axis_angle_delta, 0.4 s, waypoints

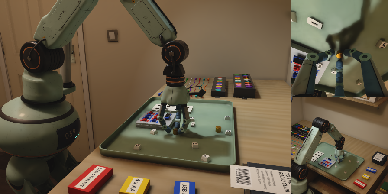R 481 -11 25, 0 0 -100, -5 -100 0, 27, tips 0 -22 147, 19 11 146, -19 11 146. Base. Camera 644 -768 352, -32 91 -27, 95 32 -4

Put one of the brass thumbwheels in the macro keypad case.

position: 0.1 -0.1 -0.5; rotation: -0.15 -0.96 -0.23 0.1; gripper: 1.7; thumb: 0.0 0.7 0.0; index: -0.4 -0.2 0.0; middle: 0.4 -0.2 0.0
base: 0.0 0.0 0.0
